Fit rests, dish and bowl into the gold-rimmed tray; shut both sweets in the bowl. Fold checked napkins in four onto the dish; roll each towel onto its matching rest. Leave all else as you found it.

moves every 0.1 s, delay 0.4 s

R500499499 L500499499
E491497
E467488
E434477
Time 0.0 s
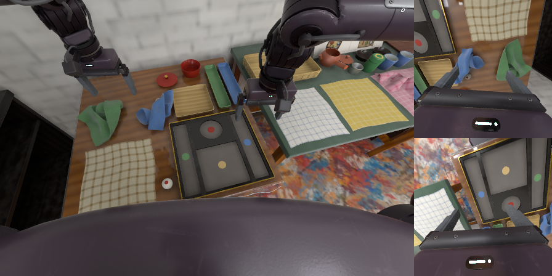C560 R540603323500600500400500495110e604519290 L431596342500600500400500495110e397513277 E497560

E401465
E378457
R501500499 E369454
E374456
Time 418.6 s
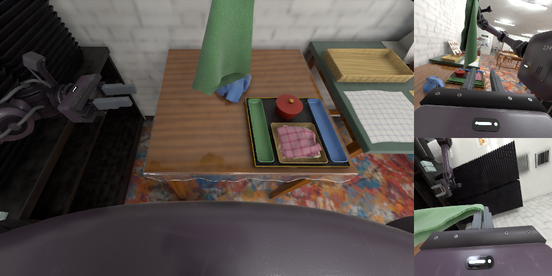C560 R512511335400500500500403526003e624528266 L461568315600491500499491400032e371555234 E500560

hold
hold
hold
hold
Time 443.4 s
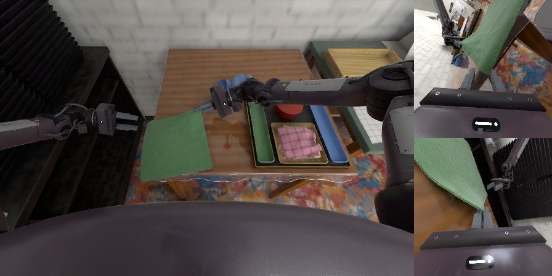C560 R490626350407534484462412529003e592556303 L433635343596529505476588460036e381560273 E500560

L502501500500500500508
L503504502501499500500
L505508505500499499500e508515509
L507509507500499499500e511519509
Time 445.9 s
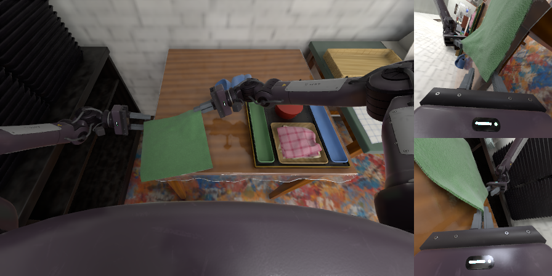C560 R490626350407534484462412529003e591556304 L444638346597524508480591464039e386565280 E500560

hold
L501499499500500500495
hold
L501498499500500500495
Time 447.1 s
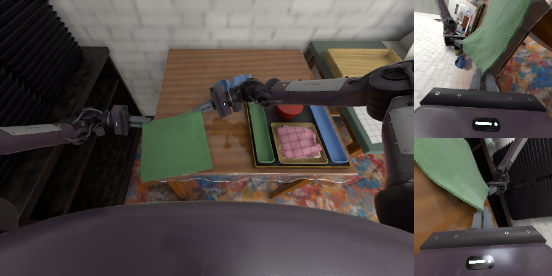C560 R490626350407534484462412529003e591556304 L444639346597524508481591463010e386565279 E500560

R506489493495508503500 L504470497493502498500
R506487491494509504500 L504468497493502498500
R507485491493509506500 L505468497493502499505
R509482491491508507500e518501488 L507468496492502498500
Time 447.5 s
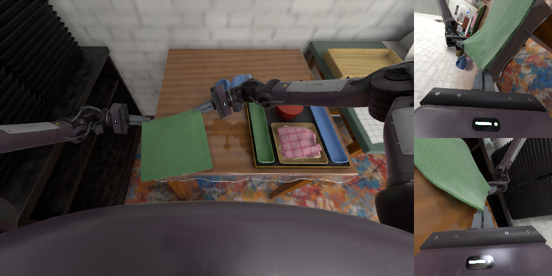C560 R490625349407533485464412531003e593556303 L445636346597524507481590462003e386563279 E500560

R511478490491507507500 L509469495492501497500
R512475491491505506500 L511470494493500497500
R514473492492503505500 L512470493493499496500
R515472492492502505500 L514471492492499496500
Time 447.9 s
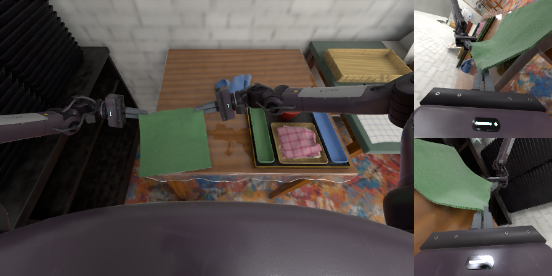C560 R492620346404526495474414543003e601556298 L446623345598522502482586453003e383555277 E500560

R514471493492501505500 L514471493492499496500e494495488
R514471493493501504500 L514471493493499496500e492499485
R515472493493501504500 L514472492493499496500e491503484
R515472492492501505500 L515472492491499496500e494503487
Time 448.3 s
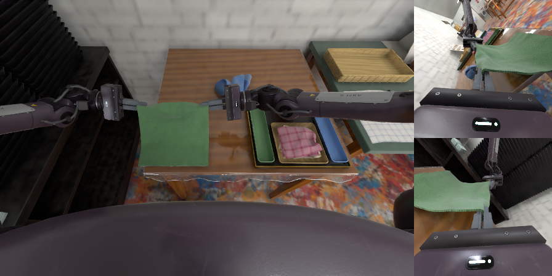C560 R497609343402517500486419556003e610554291 L450609343599517500486581443003e380549273 E500560

R515473492490500505500 L515472492490499496500e495502490
R515474491487500504500 L515473491488499496500e497504488
R516474489485501504500 L515474489485499496500e496504489
R516476488484501504500 L516476487483499496500e496503491
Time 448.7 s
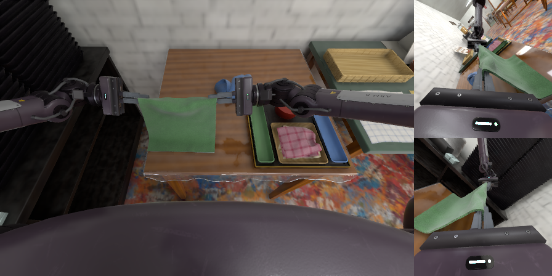C560 R504597340401511501492425566003e617551283 L456597340599511499491575434003e377548266 E500560

R516477488483500504500 L516477488483499496500
R513481490486500503500 L512481491486500497500
R509487493490500502500 L508486493490500498500
R504493496494500502500 L504493496494500499500
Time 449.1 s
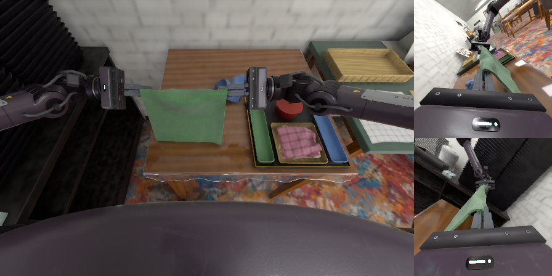C560 R510586336400505500497438579003e623550275 L463586337600505499497561421003e374549260 E500560

L502498498
R500499499
L500499499
hold
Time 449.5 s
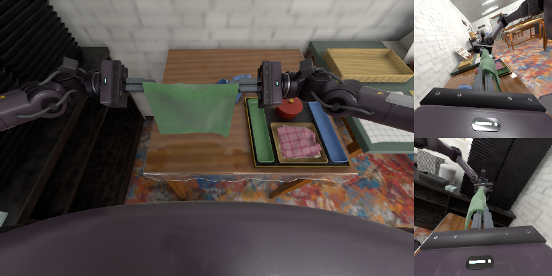C560 R516578333400501500500456590003e627550267 L468578333600500499499544410003e373549257 E500560

hold
hold
hold
R501500499495500500500 L500500499496500500500
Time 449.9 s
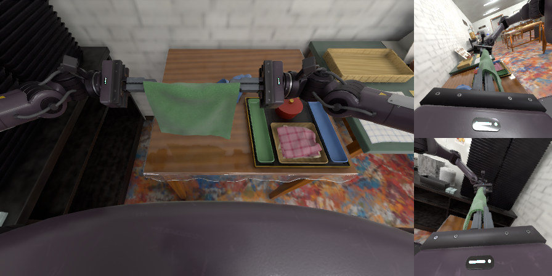C560 R516577332400500500500458591003e627550266 L469577333600500499499542409003e373549257 E500560

R501500499490500500500 L499499499491500500500
R502499499487500500500 L499499499486500500500
R502499499484500500500 L498499499483499500500
R502499499482500500500 L499500499482499500500
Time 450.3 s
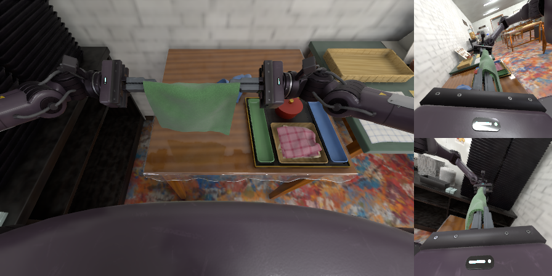C560 R516577332400500500500458591003e627550266 L469577333600500499499542409003e373549257 E500560

R502500499481500500500 L499499499482500500500
R501499499481500500500 L499499499482500500500
R501499499482500500500 L500499499481500500500
R501500499482500500500 L500499499481500500500
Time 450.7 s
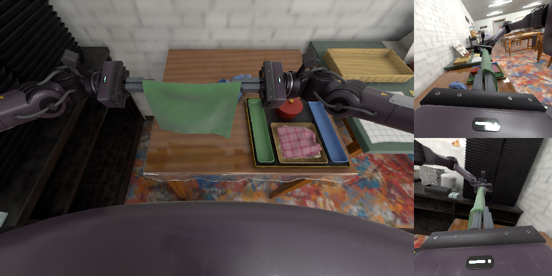C560 R517577332400500500500476597003e627551266 L468577333600500500500523403003e373550256 E500560

R501500499482500500500 L500500499482500500500
R500499499482500500500 L499499499482500500500
R500499499482500500500 L499499499482500500500
R501499499482500500500 L500500499482500500500
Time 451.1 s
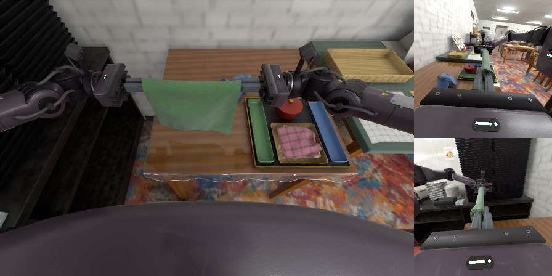C560 R517577332400500500500504600003e628552265 L468577333600500500500495400003e373551256 E500560

R501499499482500500500 L500499499482500500500
R501500499482500500500 L500499499482500501500
R500500499481500500500e499499503 L500499498482500501500
R500499499482500500500 L500499498482500500500
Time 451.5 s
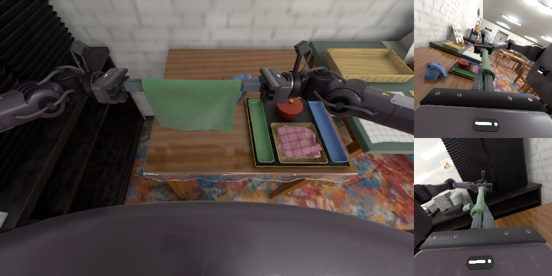C560 R517577332400500500500532595003e628552265 L468577333600500500500468405003e373551256 E500560

R501499499482500500500 L500500499482500500500
R501499499482500500500 L500500500482500500500
R501499499482500500500 L500499499482500500500
R500500499482500500500 L500499499482500500500
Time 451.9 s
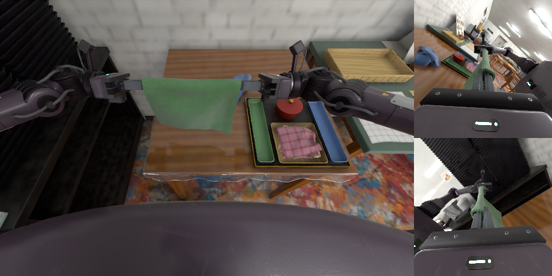C560 R517577332400500500500557582003e628553265 L468577333600500500500443418003e373552255 E500560

R500499498482500500500 L500499499482500500500
R501500498481500500500 L500500499481500500500e501499503
R501499499481500500500 L500499499481500500500
R500499499482500500500 L500499499482500500500
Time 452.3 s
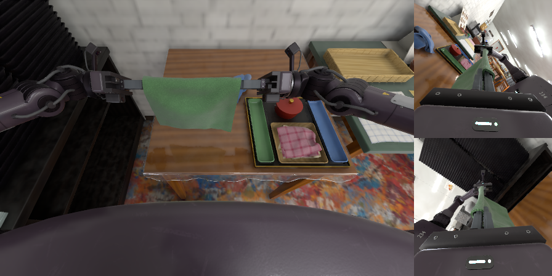C560 R517577332400500500500577563003e628553265 L468577333600500499500422437003e373552255 E500560

R500500499482500500500 L499500499482500500500
R501499499482500501500 L499499499482500500500
R501499499482500500500 L500499498482500500500
R501500499482500500500 L500499498482500501500
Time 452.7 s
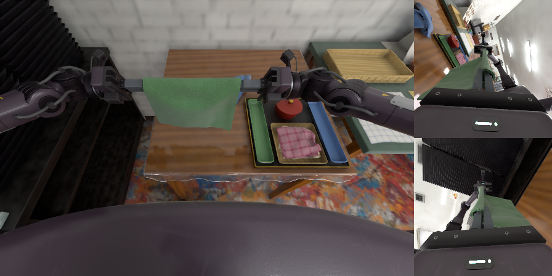C560 R517578332400500500500592539003e628554265 L468578333600500499500408461003e373553256 E500560

R500499499482500500500 L500499499482500501500
R500499499482500500500 L500499499482500500500
R501500499482500500500 L500500499482500500500
R501499499482500500500 L500500499482500500500
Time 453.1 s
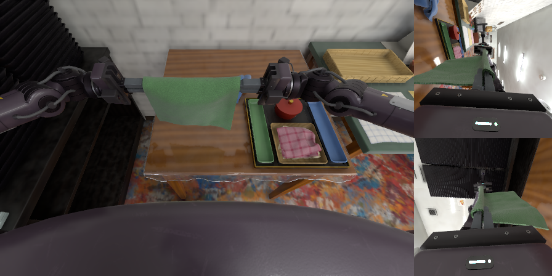C560 R517578332400500500500599512003e628555264 L468578333600500499500401488003e373553255 E500560

R501499499482500500500 L500499499482500500500
R500499499481500500500 L500499499481500500500
R500500499482500500500 L500499499482500500500
R501500499486500500500 L500499499486500500500
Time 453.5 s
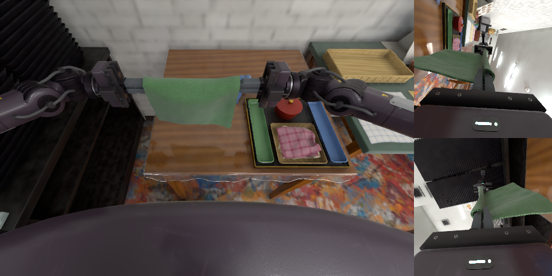C560 R517578332400500500500599484003e628556264 L468578332600500499500401516003e373554255 E500560

R501499499491500500500 L500499499491500500500
R500499499495500500500 L500499499495500500500
hold
hold
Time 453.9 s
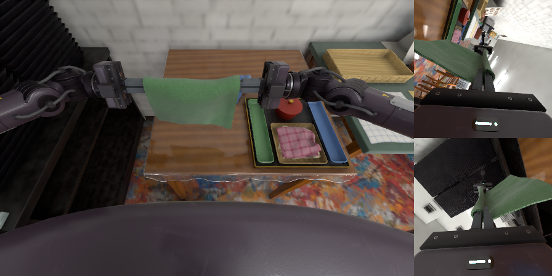C560 R517578332400500500500590457003e628557264 L468578333600500499500410543003e373554255 E500560

hold
hold
hold
hold
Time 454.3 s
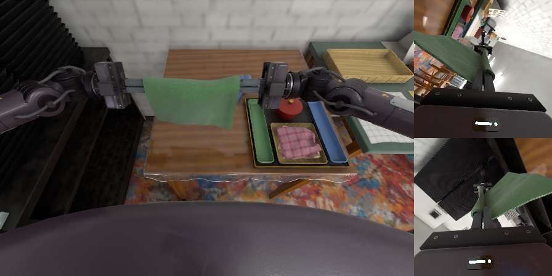C560 R517578332400500500500586449003e628557264 L468578333600500499500414551003e373554255 E500560

R501500499496500500500 L500500499496500500500
R501500499491500500500 L500500499491500500500
R500500499486500500500 L499501499486500500500
R500501499483500500500 L499501499483500501500
R500501499481500500500 L499501499482500501500
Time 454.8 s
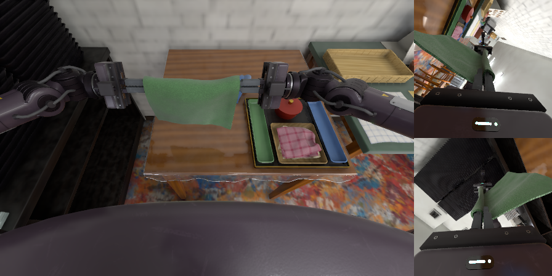C560 R517578332400500500500586450003e628557264 L468578333600500499500414551003e373554255 E500560

R501501499481500500500 L500501499481500500500
R501501499482500500500 L500501499481500500500
R500501499482500500500 L500501499481500500500
R500501499481500500500 L499501499481500500500
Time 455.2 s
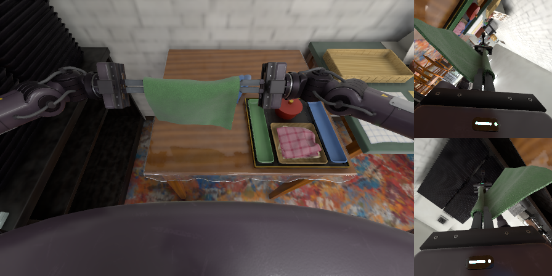C560 R517578332400500500500575434003e628558264 L468578333600500499501425567003e373555255 E500560

R500501499481500500500 L499501499482500500500
R500501499482500500500 L500500499482500500500
R500501499482501500500 L500501499481500500500
R501500499481501500500 L500501499481500500500
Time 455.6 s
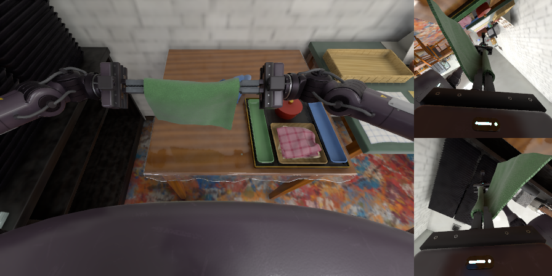C560 R517579332400500500500553415003e628559264 L468579333600500499501448585003e373556255 E500560

R501501499481500500500 L499501498482500500500
R500501499482500500500 L499501499482500501500
R500500499482500500500e499499503 L499501499482500501500
R500501499481500500500 L500501499482500500500
